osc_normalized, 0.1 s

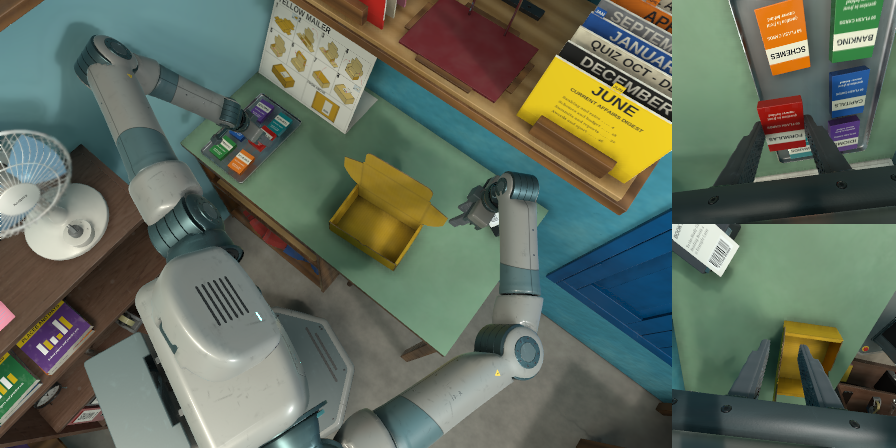R 680 64 255, -11 24 -97, -91 -41 0, 40. L 361 664 78, 32 11 -94, -30 95 1, 54. Base. Camera 166 -136 1369, 18 30 -94, 86 -52 0

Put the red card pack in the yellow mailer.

[0.000, 0.000, 0.000, 0.000, 0.000, 0.000, 0.38, 0.022, -0.131, 0.054, 0.004, 0.004, 0.014, 0.31, 0.000, 0.000, 0.000]
